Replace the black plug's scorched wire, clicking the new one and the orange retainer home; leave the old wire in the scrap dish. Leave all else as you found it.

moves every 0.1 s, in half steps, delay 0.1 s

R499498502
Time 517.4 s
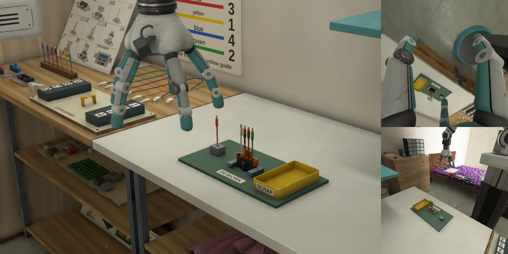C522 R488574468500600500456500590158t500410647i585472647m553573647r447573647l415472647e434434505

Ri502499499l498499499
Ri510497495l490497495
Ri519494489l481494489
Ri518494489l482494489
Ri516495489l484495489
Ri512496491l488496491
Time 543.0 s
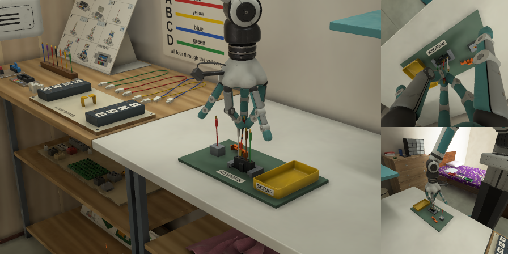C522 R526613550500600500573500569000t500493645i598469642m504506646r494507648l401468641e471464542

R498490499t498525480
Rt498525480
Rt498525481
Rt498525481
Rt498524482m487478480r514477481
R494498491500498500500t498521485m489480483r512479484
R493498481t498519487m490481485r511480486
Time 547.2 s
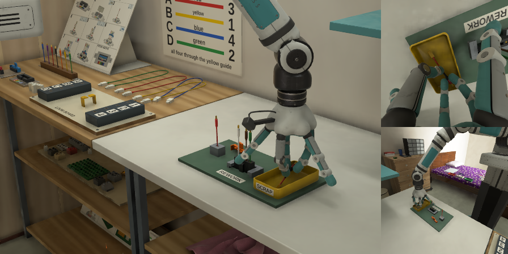C522 R550636533500600500555500583017t500484646i607465634m510513647r490514647l391464633e483496532

hold
hold
hold
hold
Rt500496500m502503500r498502500
R498496499t500493500m504506500r496505500
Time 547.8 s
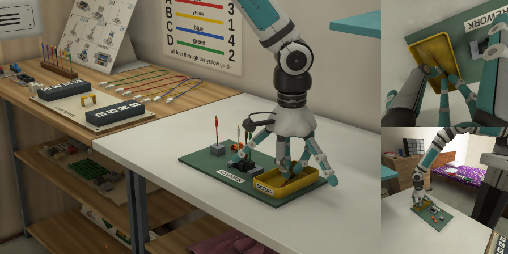C522 R551636533500600500555500583018t500483647i612464630m510513647r490514647l388463629e483496532

Rt500493500r496505500
R498494499r497504500
R497484501
R497470501
R497452501
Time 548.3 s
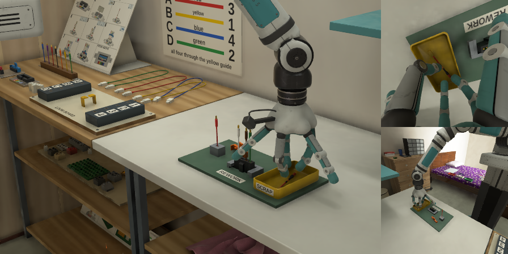C522 R550633533500600500555500583031t500476647i612464630m514519647r486519647l388463629e483493532

R496436502500502500500
R493430507500508500500
R486434515500516500500
R477446521500524500500
R471458526500530500500
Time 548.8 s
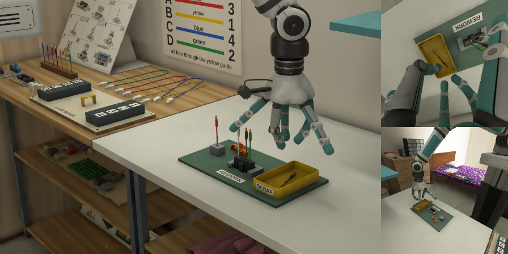C522 R548617535500600500562500578031t500476647i612464630m514519647r486519647l388463629e480481533

R464470537500532500500
R456476546500528500500
R445484555500518500500
R437490564500510500500
R428496570
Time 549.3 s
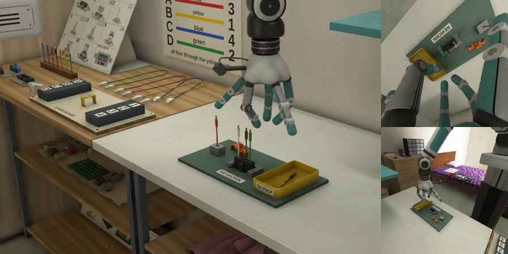C522 R535611549501600499579500561031t500476647i612464630m514519647r486519647l388463629e473467541

R425498575
R428500575
R432502568
R445504555
R458506542502500501500
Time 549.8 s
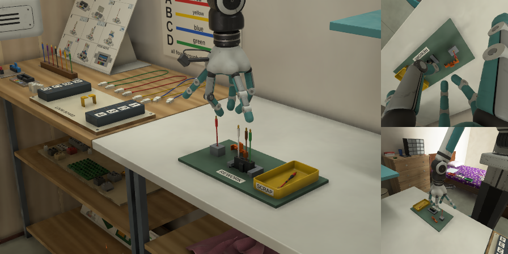C522 R518611567501600499579500561031t500476647i612464630m514519647r486519647l388463629e467461551

R473506528
R483504515
hold
hold
R499498497
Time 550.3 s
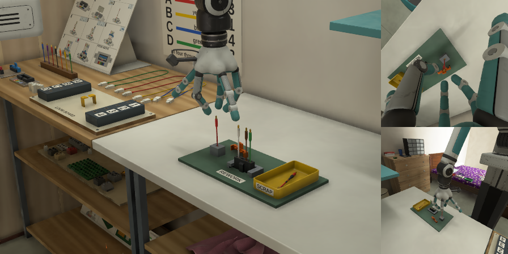C522 R512613572500600500579500561031t500476647i612464630m514519647r486519647l388463629e465461556

hold
R498500499t500502500m499499500r501498500
R499506497t500505500m497496500r503496500
R499514497t500505500
R499524497t500505500m497496500r504496500
R499530497t500505500m497496500r504495500
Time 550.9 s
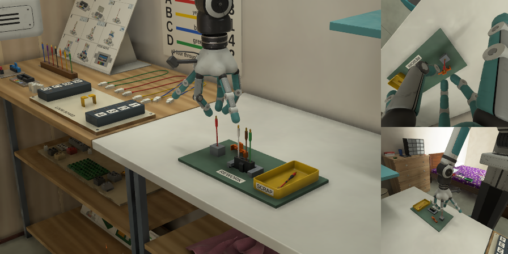C522 R512615572500600500579500561023t500481647i612464630m511516647r488516647l388463629e467463556

R501526498t500505500m497496500
R498518499t500505500m497495500r504495500
Rt500505500m497495500r504495500
Rt500505500m496495500r504495500
R499498497t500505499m496495499r504494500
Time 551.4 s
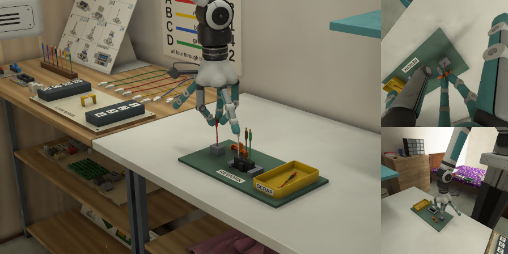C522 R513620572500600500579500561008t500488647i612464630m508510647r493509648l388463629e469467557

Rt500506500m495494501r505494501
Rt500502499r503495499
Rt500509494i499500501m495493494r506492492l502501502
Rt500516488i496501504m491488487r510486486l505502505
Rt500521485i494502505m489486485r512484485l506502505
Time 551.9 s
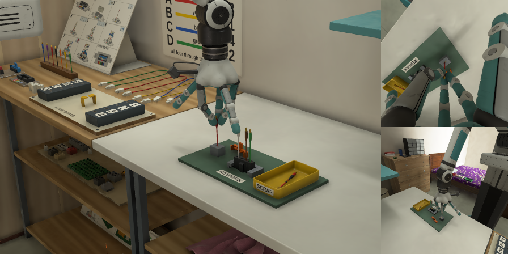C522 R513620572500600500579500561002t500490648i612464630m505507650r495506649l388464629e469467557

R498492499t500519487i493502506r511485487l506502505
R498482499t500517488i494502505l506502505
R498472499i494502505l506502505
R498464499i494502505l506502504
R498468499t500517489l506502504
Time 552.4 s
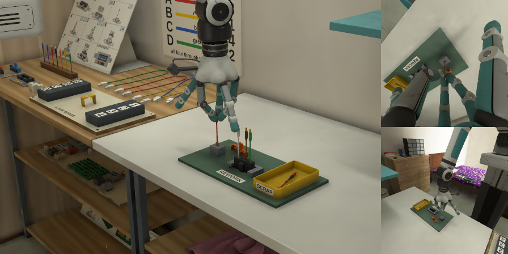C522 R513616572500600500579500561001t500492646i603466638m506507647r496507647l397467638e467463556

R499476497l506502504
R499486497l507502504
hold
R498498499
Rm490485488l503501501
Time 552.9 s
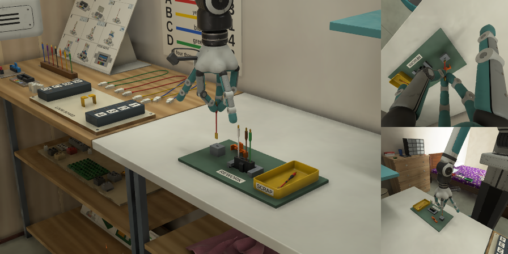C522 R513612572500600500579500561001t500492646i600467640m506507647r496507647l407470643e465460556

R499498497l503501501
R508498488l503501501
R518498476
R530498460
R542496446500498500500
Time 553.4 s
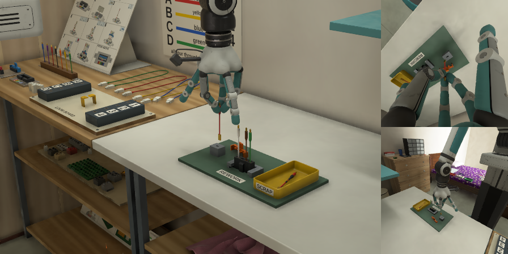C522 R517612568500600500579500561001t500492646i600467640m506507647r496507647l410471645e467461553

R546496439
R545496441499498497500
R535498446499498497500
R524498456
R507500467
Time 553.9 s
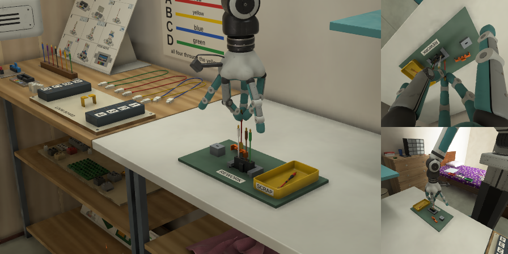C522 R528612553501600500578499562001t500492646i600467640m506507647r496506647l410471645e471464544

R496504476
R491508485
R492510490
R493508496
R497506498
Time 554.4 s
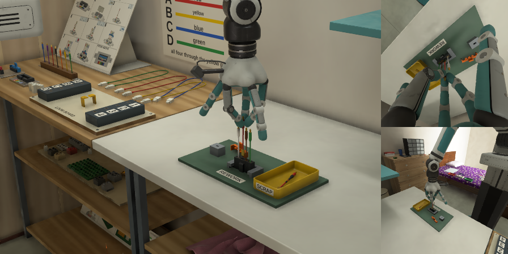C522 R527614550501600500578499562001t500492646i600468640m506507647r496506647l410471645e472465542

hold
hold
Rm489484487r510484488
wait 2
R499498502
R499500502
R497504501
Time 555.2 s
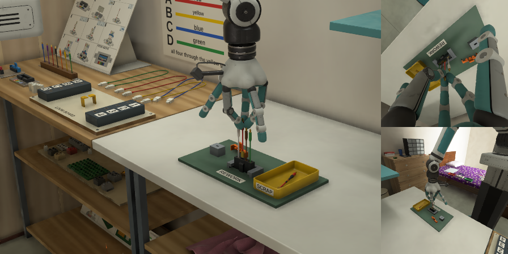C522 R527614550501600500578499562001t500492646i600468640m506507647r495506647l410471645e472465542

R498506499503502499500
R498508499
R498508499500500500500
hold
hold
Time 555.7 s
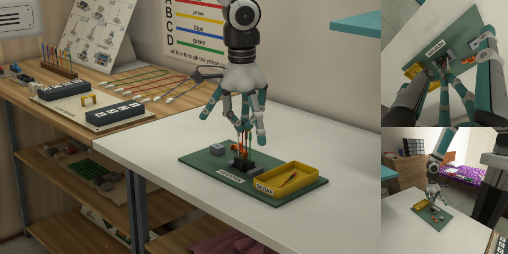C522 R527617550501600500579499562000t500492646i600468640m506507647r495506647l410471645e473467542

hold
R498502499
R498506499
R498512499
R498514499
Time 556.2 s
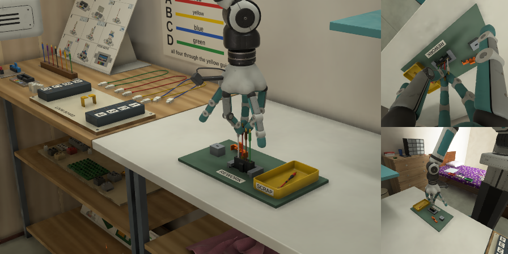C522 R527618550501600500579499562000t500492646i600468640m506507647r495506647l410471645e473468542

R498512499
R497510498
R494514498
R494518498
R494518498
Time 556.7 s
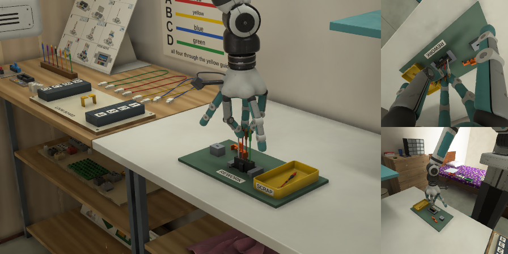C522 R527620550502600500578498562000t500492646i600468640m506506646r496506646l410471645e474470542

R492518497t500518488m489486489r510486489
R492518497
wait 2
R494512498
R494508498
R496502500
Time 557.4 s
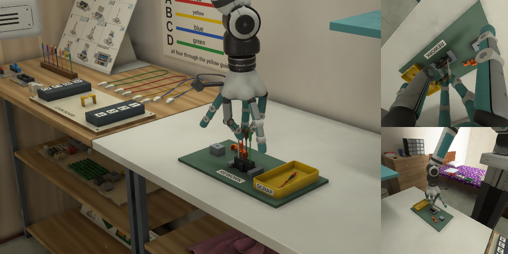C522 R527621550502600500578498562000t500491646i600468640m506506646r497505646l410471645e474470542

R496498500
R496496500
R496496500
R498496499
R498494499
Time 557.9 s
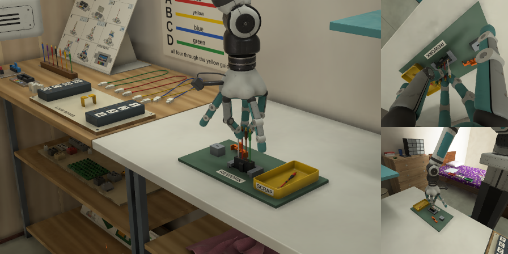C522 R527620550501600500579499562000t500491646i600468640m506506647r497506646l410471645e474470542

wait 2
Rt500514491m491489492r507489492
R498494499t500505497m497496497r503496497
Rt500499500m500501500r500501500
R497494501
R497486501m500501500r499500500
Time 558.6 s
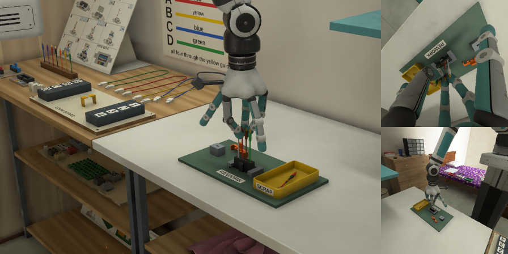C522 R527619550501600500579499562004t500489647i600468640m507508647r496508647l410471645e474469542

R497478501t500500499m501500499r499500499
R499470502500496500500t500498499m502502499r498501499
R500464507500490500500t500493499i504499497m504505500r494506499l492497496
R500470514500482500500t500490500i507498495m505508500r492509500l487496493
R500482522500474500500t500489500i507498494m506510500r492510500l487496492
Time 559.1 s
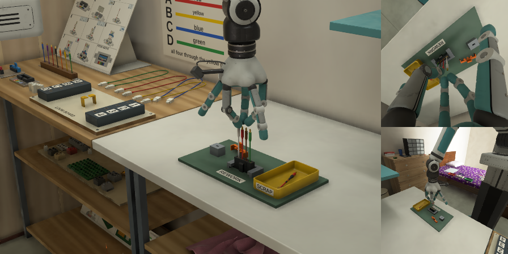C522 R527613551501600500575499566012t500485646i601467639m509511646r493510646l407470643e471465542

R500492529500468500500t500489501i507498494m506510500r493510501l487496491
R501496532500466500500t500489501i507498494m506510501r493510501l489496491
R501498532500464500500t500489501i506498495m507510501r493510501l491497493
R502498530500464500500t500489500m507510500r493510500
R502498530500464500500t500488500i502499498m507510500r493510500
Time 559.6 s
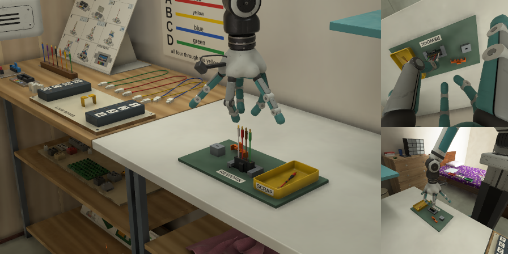C522 R527611560501600500548499588050t500466647i612464630m519526647r481526647l388464630e470464547

R500500529500464500500t500488500m507510500r493510500l499500499
R500502526500464500500t500488500m507510500r493510500
R501504524500466500500m505508500r494508500
R501506520500466500500
R501508520500464500500l498499498
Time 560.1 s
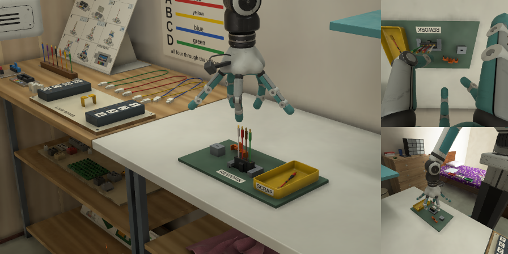C522 R528612567501600500517500599081t500451647i612464630m528539647r472539647l389464631e470467552

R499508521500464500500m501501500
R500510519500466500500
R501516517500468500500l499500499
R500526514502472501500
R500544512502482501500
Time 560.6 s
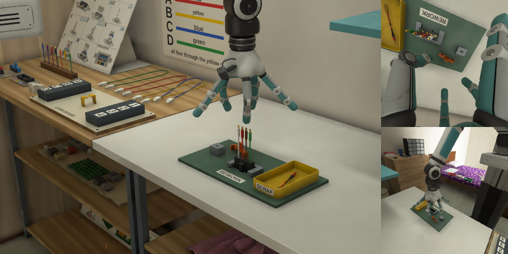C522 R528617573500600500485500599083t500451647i612464630m529540647r471540647l388464630e472471555

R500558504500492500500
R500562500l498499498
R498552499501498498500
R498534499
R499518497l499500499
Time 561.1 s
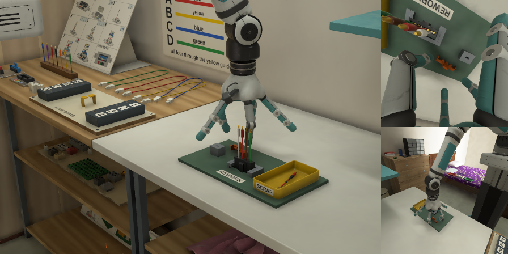C522 R528631574500600500481500598083t500451647i612464630m529540647r471540647l387463629e476481557

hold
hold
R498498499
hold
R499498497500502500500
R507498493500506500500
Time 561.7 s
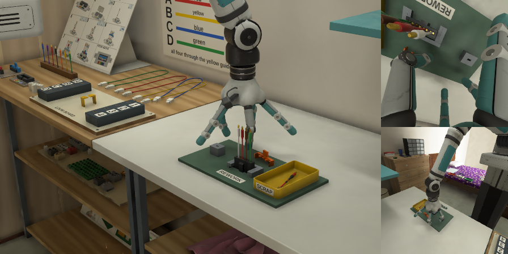C522 R528632574500600501481499598083t500451647i612464630m529540647r471540647l387464629e476483557

R518498488500510500500
R533500478500518500500
R545500472500524500500
R549500468500526500500
R551498466500526500500
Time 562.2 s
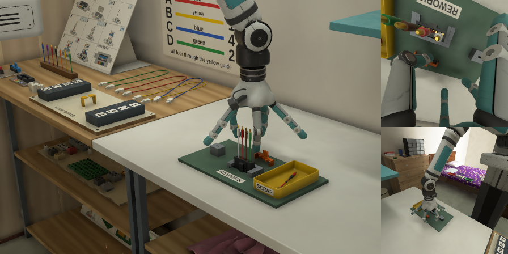C522 R537633569500600500496500600083t500451647i612464630m529540647r471540647l387464629e479488552

R547504468500524500500
R539508473498522499500
R524518485498514499500
R509524494500506500500
R498524503
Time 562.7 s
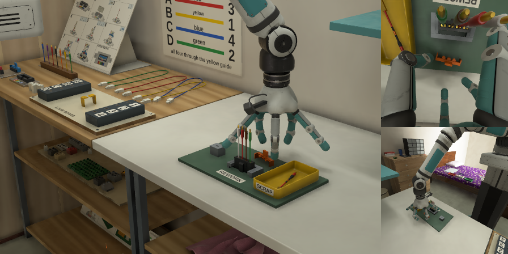C522 R547636563499600500515500599083t500451647i612464630m529540647r471540647l387464629e482497549

R493516507501498498500
R487508513501494498500
R482502512500492500500
R481500514498490499500
R481498514500488500500
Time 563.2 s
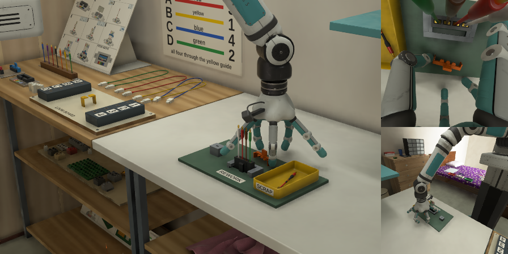C522 R544639565500600500511500599083t500451647i612464630m529540647r471540647l387464629e481497551

R481498514500488500500
R484498514501488498500
R481498514500488500500
R481498514500488500500
R482498512500488500500
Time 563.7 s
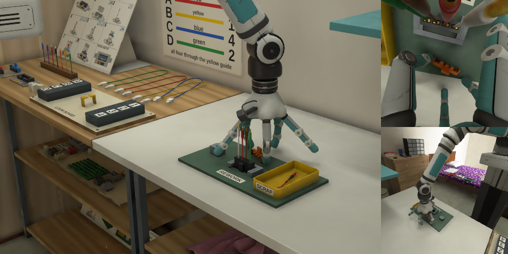C522 R540639569500600500499500600083t500451647i612464630m529540647r471540647l387464629e480495554

R482498512500490500500
R486498510500492500500
R491498506500494500500
hold
hold
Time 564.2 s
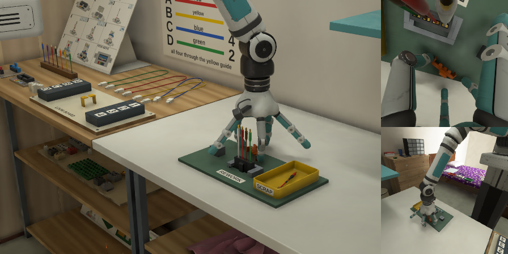C522 R536640572500600500491500600083t500451647i612464630m529540647r471540647l387464629e479494556

hold
R499498494502504501500t500504500m498497500r502497500
R498498492502506501500t500505499m498497499r502497499l501500501
R500498488500510500500t500519495i498501501m490486496r510487496l504501503
R501496487500514500500t500502500i501500499m499498500r501498500l501500500
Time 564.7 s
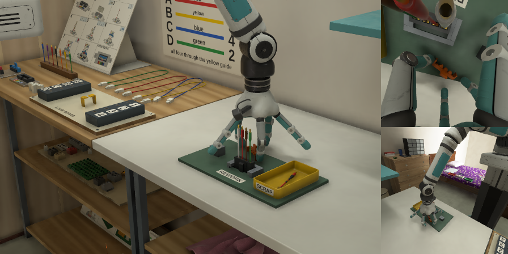C522 R537639571500600500496500600070t500458646i611464631m525535646r474536646l388464630e480494555

R500496488500512500500t500507498i501500499m496494499r504494499l501500501
R499498490500508500500t500492502m503505502r497504502l497499498
Rt500495501i504499496m502503501
hold
hold
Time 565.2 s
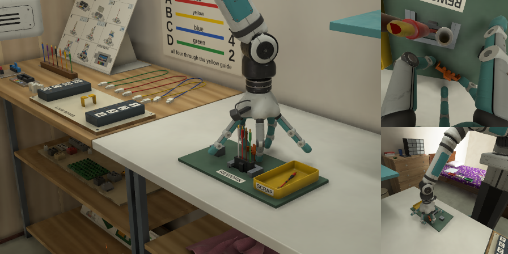C522 R537639569499600500502500600070t500457646i610465632m525535646r475535646l388463630e480493554

hold
R497498501501502498500t500501500i503499497m499499500r501499500
Rt500505500m497496500r503496500
R497500501500502500500t500508500m495493500r505493500
R496500500500502500500t500510500m494491500r507491500
Rt500511500i502499498m493490500r507490500
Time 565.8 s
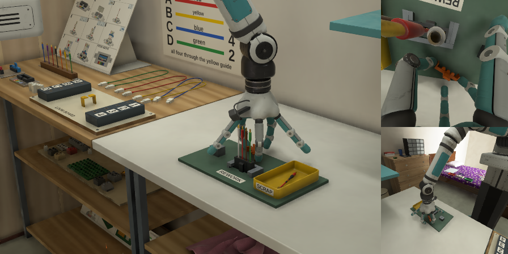C522 R537640569500600500504500600061t500462646i611464631m522531647r477531647l388464630e480493554

Rt500506498m497495498r503496498l499500499
R499498497500502500500t500521490i499500500m489483491r510487492l502501501
R499500497t500534478i496501503m481472481r516479484l505501504
R498500496t500536476i494502505m480467478r516478483l506502505
R498498496t500534478i495502504m481462476r511484489l505502504
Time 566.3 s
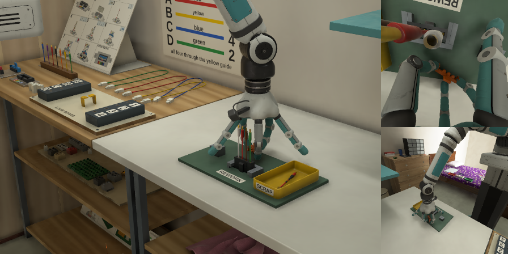C522 R537640569500600500505500600039t500470644i606466635m516535647r492511637l394466635e480493554

R498498496t500531482i497501502m483456475r504494498l503501503
R499498494i498500501m483455474r504498500l502501501
Rt500530482m484455473r506500499l501500500
R498496496i502499499l502501501
R497488498m484454472r506501498l505502503
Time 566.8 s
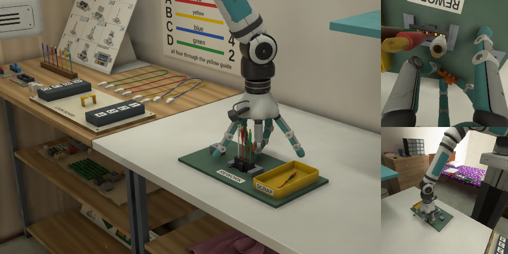C522 R536639568500600500505500600034t500472643i597468642m517536647r494504634l400468640e480493553

R498480499m484454472r506501498l506502504
R500470500
R500464500m483454471r506502498l504501502
R498470499
R498478499
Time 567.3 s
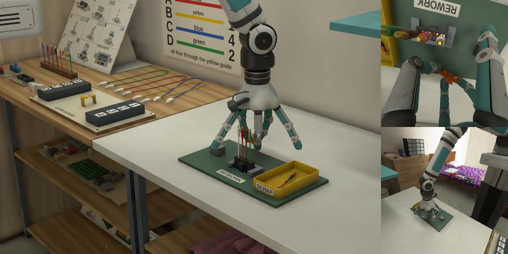C522 R536632568500600500505500600035t500472643i600467640m520535647r496507635l407470644e478487553

R498488499i499501501m481454471r505501499l502500500
hold
Rm481454470l503501501
hold
R498498496500498500500
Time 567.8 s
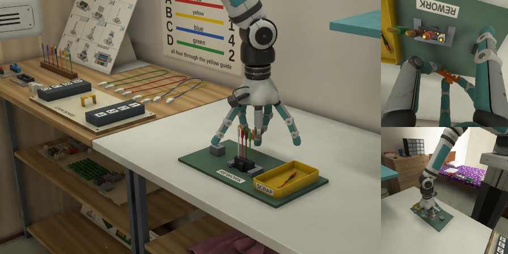C522 R536631568500600500505500600035t500472643i599468641m521535647r497508635l410471645e478486553

R495496492500494500500
R493496486502490501500t500530482m479453469r504500498
R490496475502482504500
R487496465501474506500
R486494460503468507500
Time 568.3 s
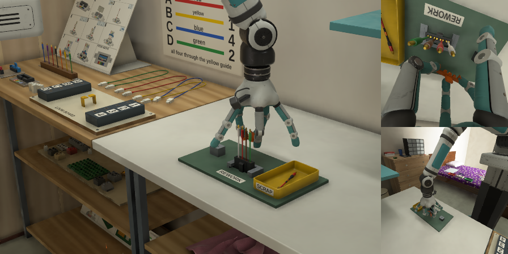C522 R535631564498600501494499600036t500472644i599468641m522534647r498508635l411471645e478485551

R485496457503466507500
R489498457504468505500
R494502461504472505500
R499506468502478504500t500530482i501500499m477454468r503500499
R501508477501484503500
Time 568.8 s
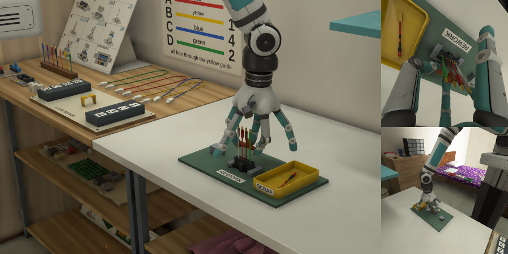C522 R533631553492600503464495593036t500472644i599468641m523534647r499508635l411471645e480485543

R498506484499490502500
R497504493
hold
Rm477454466r502501499
hold
hold
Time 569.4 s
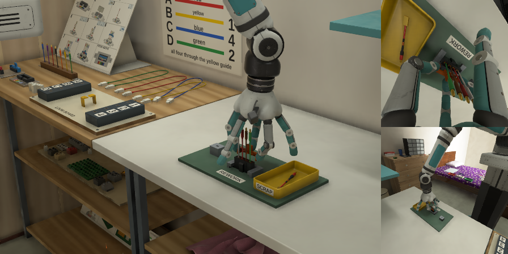C522 R533632551491600502460495592036t500471644i596469643m523533647r499509635l411471645e480486542

R497498498500504500500
R495496497499506497500
R492496495499506497500
R490498493498506499500
R490500493
R492500495t500530483m477454467r501500500
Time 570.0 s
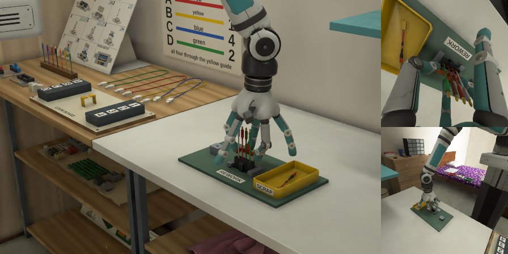C522 R531632550492600502465496593036t500471644i596469643m522533647r499509635l411471645e480485542

R495504497
R497508498m477454466
R498508499m476453464
R498506499
Rm477454466r500501500
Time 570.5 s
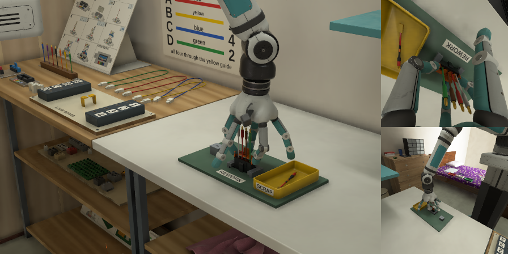C522 R531634550492600501465496594037t500471645i596469643m522533647r499509635l411471645e480486542

hold
hold
hold
R498502499
R498506499
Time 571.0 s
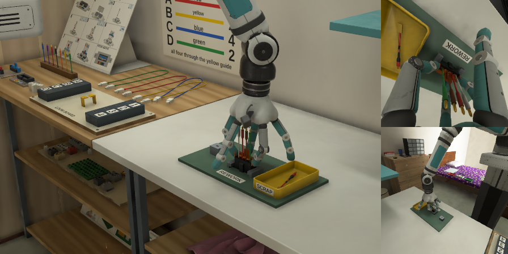C522 R531634550492600501465496594037t500470645i596469643m522532647r498510635l411471645e480486542

R498510499t501534479m476457468r501491496
R497512498
R496514500t501532480m479455468r493497501
R496518500t501531481r495501503
R494522501t501531482m481455470r497504503
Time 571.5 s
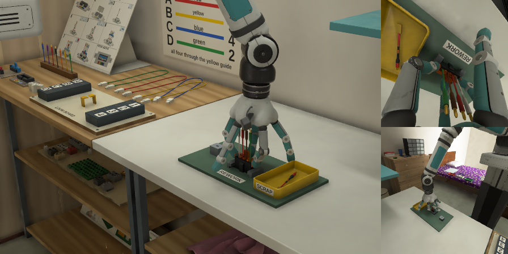C522 R531636549492600501465496594034t500471644i596469643m521534646r495505635l411471645e481488542

R493522500t500533478m477464479r505496496
hold
hold
hold
hold
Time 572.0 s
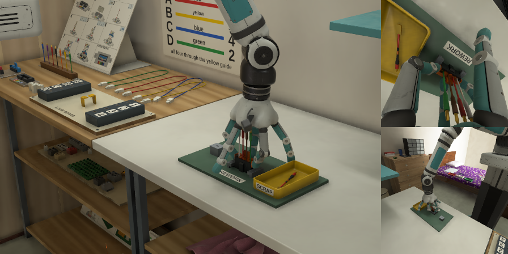C522 R531636549492600501464496593034t500474642i596469643m519537646r495504634l411471645e481488542

R493514503t500529480r503497497
R493510503
R495504504
R495498504
R495496504
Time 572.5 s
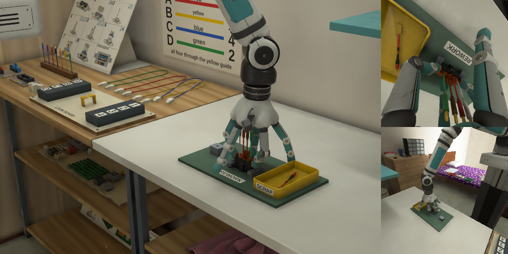C522 R531636549492600501464496593034t500474642i596469643m519537647r495504635l411471645e481488542

R496494502
hold
R498494503
Rt500529481m480459477r504498497
hold
